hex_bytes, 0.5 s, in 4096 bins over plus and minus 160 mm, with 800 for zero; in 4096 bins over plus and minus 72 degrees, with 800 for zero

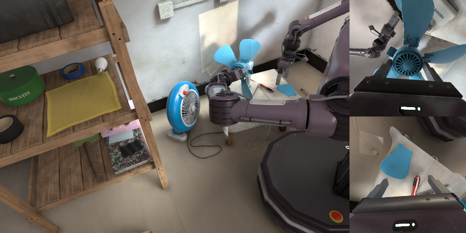R 504 906 1100, -11 98 -17, -64 -20 -74, 110. L 226 744 997, 59 27 76, -74 55 38, 85. Base. Camera 1285, -9 71 69, 99 13 0

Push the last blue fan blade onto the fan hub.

7EB6368308F77A1B270007FF8018018038048DA4FB800800800
